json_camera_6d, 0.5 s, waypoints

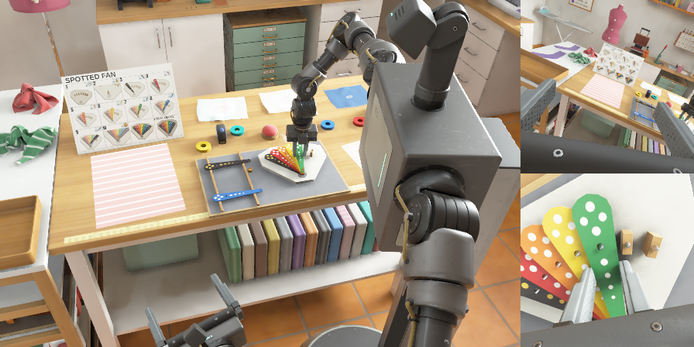R 150 -78 1776, -2 73 68, 100 -3 5, 28. L -128 212 789, -49 -50 71, 86 -39 32, 110. Camera 1152, 1 -76 -65
{"right": {"position": [0.150, -0.078, 1.776], "rotation": [-0.058, -0.681, 0.730, 0.998, -0.028, 0.053], "gripper": 0.028}, "left": {"position": [-0.128, 0.212, 0.789], "rotation": [-0.116, -0.773, -0.624, 0.865, -0.387, 0.319], "gripper": 0.110}}

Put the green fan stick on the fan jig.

{"right": {"position": [0.150, -0.079, 1.776], "rotation": [-0.049, -0.681, 0.731, 0.999, -0.023, 0.046], "gripper": 0.038}, "left": {"position": [-0.128, 0.212, 0.789], "rotation": [-0.116, -0.772, -0.625, 0.864, -0.388, 0.320], "gripper": 0.110}}
